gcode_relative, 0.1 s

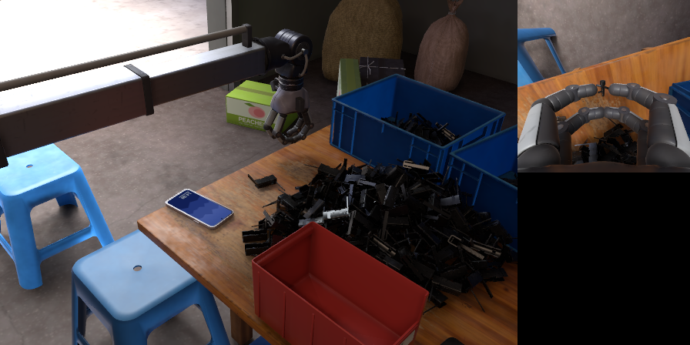R 139 985 546, 0 0 -100, 25 97 0, 14, tips 18 -15 131, 18 14 131, -18 6 130, -18 -6 130. Camera 910 156 1185, -61 57 -55, 68 73 0

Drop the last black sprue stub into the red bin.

G91 G1 X0.0 Y0.0 Z9.9 A0.0 B0.0 C0.0 S0.0
